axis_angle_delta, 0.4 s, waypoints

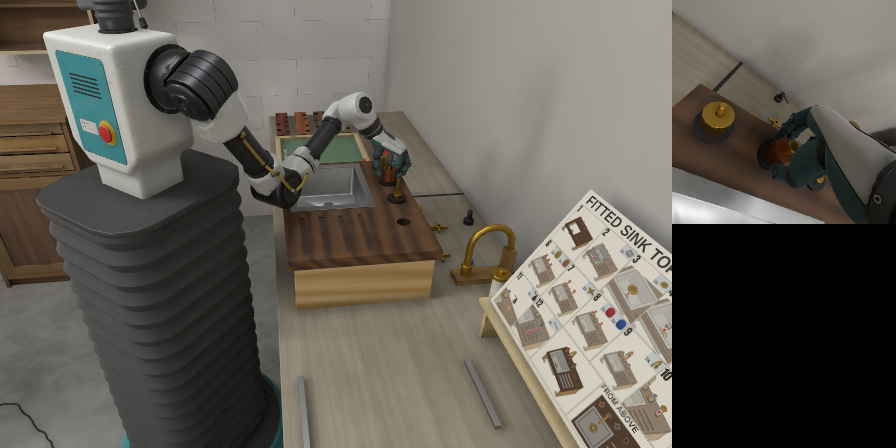R 541 -316 184, -1 1 -100, 59 -81 -1, 37, tips 14 20 125, 24 72 125, 6 72 125, -10 43 58, -22 40 52. Base. Camera -581 -839 786, 72 45 -54, 53 -85 1

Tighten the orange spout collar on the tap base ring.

position: 0.0 -0.1 0.0; rotation: 0.01 -0.01 1.00 48.4; gripper: 3.6; thumb: 0.1 0.1 0.0; index: 0.0 0.1 0.0; middle: 0.0 0.0 0.0; ring: 0.0 -0.3 0.8; little: 0.1 -0.1 0.6
base: 0.0 0.0 0.0
